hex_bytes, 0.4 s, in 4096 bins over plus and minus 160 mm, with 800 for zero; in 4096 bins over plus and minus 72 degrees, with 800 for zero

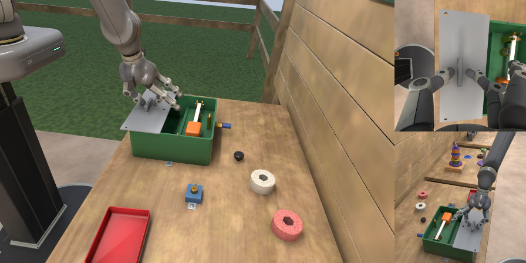R -147 417 766, 15 94 30, 98 -11 -13, 24, tips 0 -25 176, 30 110 168, 0 23 178, -30 111 168. Base. Camera 565, 4 58 82, 100 -6 0

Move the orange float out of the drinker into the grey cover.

81D818794800800800D3C8008008008008877A18008008008008627B4800800800
